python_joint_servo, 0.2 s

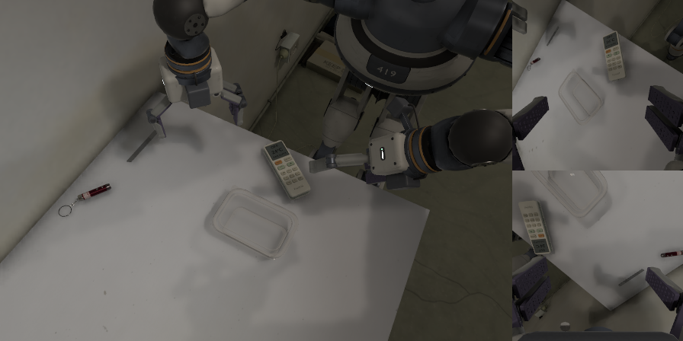R joints 166 -19 -31 82 32 -76 -73, 467 -243 201, -1 -1 -100, 73 -69 0, 120. L joints 141 35 72 100 -45 -55 89, 424 8 185, 0 -61 -79, -61 63 -48, 120. Torso joints 382. Camera 805 33 743, -48 -23 -85, -47 88 2
right.servo_j([2.903, -0.336, -0.535, 1.425, 0.564, -1.326, -1.269])
right.gripper.move(0.120)
left.servo_j([2.453, 0.619, 1.259, 1.740, -0.782, -0.955, 1.560])
left.gripper.move(0.120)
torso.move(0.382)

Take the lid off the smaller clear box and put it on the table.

right.servo_j([2.893, -0.314, -0.378, 1.401, 0.493, -1.249, -1.321])
left.servo_j([2.299, 0.676, 1.268, 1.719, -0.725, -0.814, 1.536])
torso.move(0.383)
